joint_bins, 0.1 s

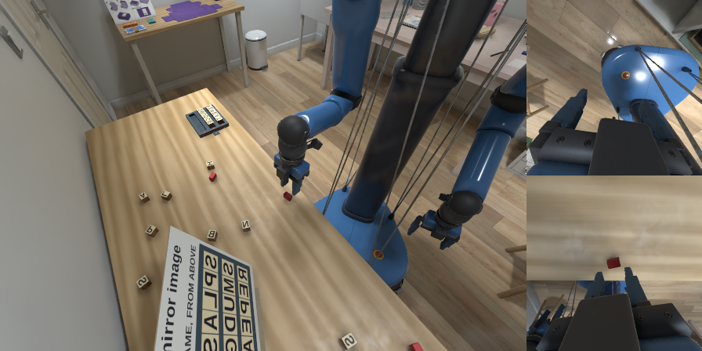R joints 11 -23 133 0 -110 8, 281 -254 842, 0 0 -100, -33 -95 0, 38. L joints -5 -40 100 0 -60 0, 134 211 625, 0 0 -100, -8 -100 0, 94. Torso joints 676. Base. Camera 703 -89 1448, -54 -33 -77, -46 88 -6

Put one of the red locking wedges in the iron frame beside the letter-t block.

128 128 122 128 134 125 102 128 128 128 128 128 128 255 128 128 128 128
